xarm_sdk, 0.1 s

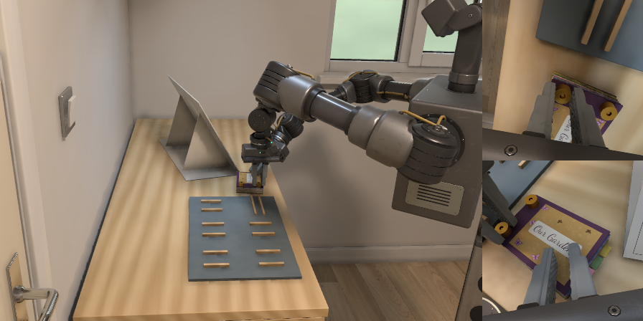R 621 -67 857, 21 77 -60, 97 -26 0, 14. L 569 8 858, 0 0 -100, 77 64 0, 17. Base. Camera -55 1259 1483, 45 -81 -37, -87 -50 4
right.set_servo_cartesian([621.4, -67.0, 857.2, 179.6, -53.1, 75.5])
right.set_gripper_position(109)
left.set_servo_cartesian([568.5, 8.0, 858.2, -179.9, -0.2, 129.4])
left.set_gripper_position(133)
base.move(0.0, 0.0, 0.0)

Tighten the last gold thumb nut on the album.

right.set_servo_cartesian([620.5, -67.8, 848.2, 180.2, -52.1, 75.0])
left.set_servo_cartesian([569.7, 7.8, 858.1, -179.9, -0.1, 101.4])
left.set_gripper_position(103)
